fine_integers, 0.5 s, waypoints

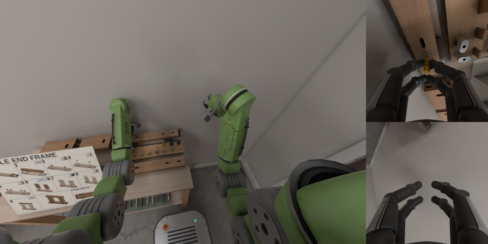R 540 -237 1175, 70 -6 -71, 58 63 52, 18, tips 18 -17 146, 18 17 146, -18 17 147, -18 -17 147. L 623 257 942, 7 20 -98, -95 32 0, 5, tips 19 10 146, 18 -11 145, -18 -5 144, -18 5 144. Base. Camera 111 -14 1586, 65 -11 -75, -17 -98 0
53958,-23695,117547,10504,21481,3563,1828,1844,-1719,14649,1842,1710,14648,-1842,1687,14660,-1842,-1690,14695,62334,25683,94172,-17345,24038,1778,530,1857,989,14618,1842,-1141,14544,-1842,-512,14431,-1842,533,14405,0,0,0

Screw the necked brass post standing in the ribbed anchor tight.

53937,-23650,117560,10507,21481,3568,1840,1844,-1652,14703,1842,1691,14704,-1842,1660,14705,-1842,-1725,14706,63457,24290,94067,-1536,29265,129,0,1858,-427,14014,1842,651,13752,-1842,878,13740,-1842,-858,13713,5,7,0
